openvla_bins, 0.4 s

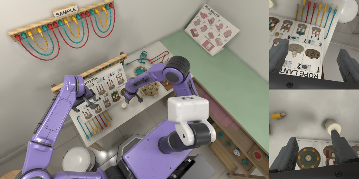R -29 64 1055, -9 44 89, -63 67 -39, 64. L -259 75 755, -9 44 89, -78 53 -34, 94. Base. Camera 1096, 9 -44 -89

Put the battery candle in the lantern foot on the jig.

99 148 132 128 126 124 165 128 128 128 128 128 128 255 128 128 128
